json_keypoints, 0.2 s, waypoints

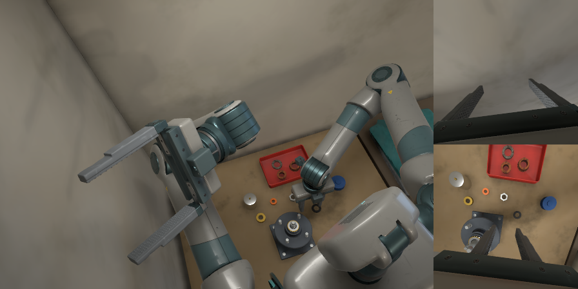R 359 -131 145, 0 0 -100, -21 -98 0, 55. L 238 321 947, -36 88 30, -60 3 -80, 128. Camera -9 213 1379, 53 -12 -84, -45 -88 -16
{"right": {"points": [359.0, -131.1, 265.2, 366.6, -93.8, 145.4, 350.5, -167.3, 145.1]}, "left": {"points": [281.6, 215.8, 910.1, 193.6, 323.6, 887.4, 282.2, 319.2, 1005.9]}}

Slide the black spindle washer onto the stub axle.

{"right": {"points": [370.7, -171.4, 215.2, 379.1, -134.7, 95.2, 363.2, -208.3, 95.3]}, "left": {"points": [280.1, 215.1, 909.8, 192.2, 322.8, 887.0, 280.8, 318.6, 1005.4]}}
